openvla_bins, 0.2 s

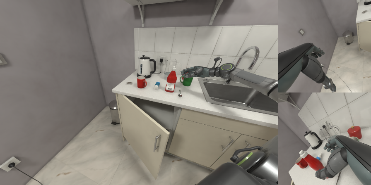R 365 -146 743, -90 29 31, 13 -52 84, 87, tips 18 3 148, 25 108 149, 5 109 149, -15 109 145, -32 107 130. L -527 69 158, 0 85 53, 41 48 -78, 114, tips 18 13 147, 25 -124 148, 5 -124 149, -15 -125 145, -33 -123 122. Camera 1345, 0 -85 -53

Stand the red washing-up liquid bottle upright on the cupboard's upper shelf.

110 136 135 129 135 131 196 128 128 128 128 128 128 128 128 128 128 128 128 128 128 128 128 128 128 128 128 128 255 128 128 128 128 128 128 128 128 128 128 128 128 128 128 128
